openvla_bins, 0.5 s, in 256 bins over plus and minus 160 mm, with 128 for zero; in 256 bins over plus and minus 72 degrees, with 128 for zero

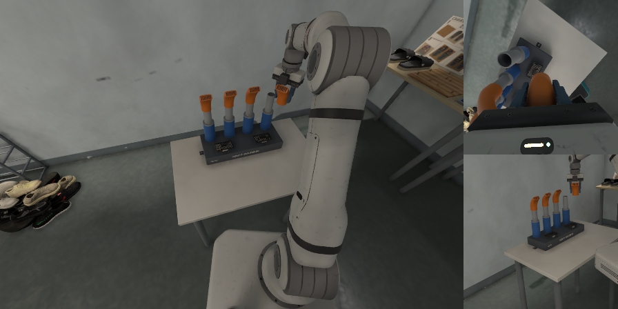R 217 -244 754, 0 62 79, 78 49 -38, 48. Base. Camera 753, 0 -62 -79

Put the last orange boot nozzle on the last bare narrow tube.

108 81 175 128 91 82 102 128 128 128
